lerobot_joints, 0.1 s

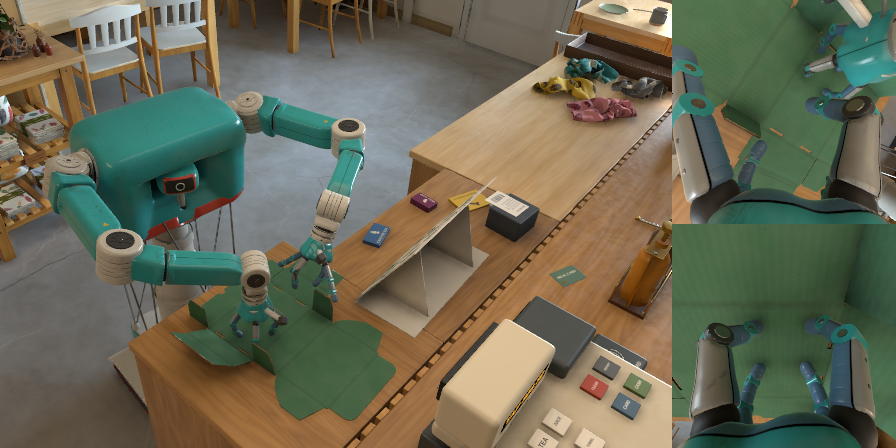R joints 88 27 -84 70 -88 79 6, 528 -73 816, -1 -1 -100, -58 -82 1, 62, tips 0 -37 123, 38 0 124, 0 38 123, -42 0 124. L joints 86 44 -75 84 -77 61 -34, 548 70 907, 9 -46 -88, 2 -88 47, 62, tips 0 38 118, 96 0 109, 0 -38 119, -95 0 109. Torso joints 373. Base. Camera 1348 -644 1973, -55 55 -63, 68 73 5
{"right_j1.pos": 87.7, "right_j2.pos": 26.8, "right_j3.pos": -83.8, "right_j4.pos": 70.3, "right_j5.pos": -88.0, "right_j6.pos": 78.9, "right_j7.pos": 5.5, "right_grip.pos": 49, "right_thumb_x.pos": 0.0, "right_thumb_y.pos": -37.4, "right_thumb_z.pos": 122.8, "right_index_x.pos": 38.5, "right_index_y.pos": 0.0, "right_index_z.pos": 123.6, "right_middle_x.pos": 0.0, "right_middle_y.pos": 37.6, "right_middle_z.pos": 123.4, "right_ring_x.pos": -41.9, "right_ring_y.pos": 0.0, "right_ring_z.pos": 124.3, "left_j1.pos": 85.8, "left_j2.pos": 44.3, "left_j3.pos": -75.0, "left_j4.pos": 83.7, "left_j5.pos": -76.6, "left_j6.pos": 60.7, "left_j7.pos": -34.3, "left_grip.pos": 49, "left_thumb_x.pos": 0.0, "left_thumb_y.pos": 37.8, "left_thumb_z.pos": 118.1, "left_index_x.pos": 95.9, "left_index_y.pos": 0.0, "left_index_z.pos": 108.7, "left_middle_x.pos": 0.0, "left_middle_y.pos": -37.9, "left_middle_z.pos": 118.5, "left_ring_x.pos": -95.4, "left_ring_y.pos": 0.0, "left_ring_z.pos": 109.4, "t1.pos": 373.1, "forward.pos": 0.0, "left.pos": 0.0, "turn_left.pos": 0.0}

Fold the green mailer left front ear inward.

{"right_j1.pos": 88.6, "right_j2.pos": 32.9, "right_j3.pos": -84.6, "right_j4.pos": 85.1, "right_j5.pos": -88.7, "right_j6.pos": 78.2, "right_j7.pos": 15.1, "right_grip.pos": 49, "right_thumb_x.pos": 0.0, "right_thumb_y.pos": -37.4, "right_thumb_z.pos": 122.7, "right_index_x.pos": 37.5, "right_index_y.pos": 0.0, "right_index_z.pos": 123.6, "right_middle_x.pos": 0.0, "right_middle_y.pos": 37.3, "right_middle_z.pos": 123.5, "right_ring_x.pos": -44.9, "right_ring_y.pos": 0.0, "right_ring_z.pos": 124.3, "left_j1.pos": 89.1, "left_j2.pos": 51.8, "left_j3.pos": -79.1, "left_j4.pos": 100.5, "left_j5.pos": -79.5, "left_j6.pos": 60.3, "left_j7.pos": -18.9, "left_grip.pos": 50, "left_thumb_x.pos": 0.0, "left_thumb_y.pos": 38.0, "left_thumb_z.pos": 118.0, "left_index_x.pos": 96.3, "left_index_y.pos": 0.0, "left_index_z.pos": 109.2, "left_middle_x.pos": 0.0, "left_middle_y.pos": -38.2, "left_middle_z.pos": 118.4, "left_ring_x.pos": -96.9, "left_ring_y.pos": 0.0, "left_ring_z.pos": 107.8, "t1.pos": 368.3, "forward.pos": -0.1, "left.pos": 0.0, "turn_left.pos": 0.0}
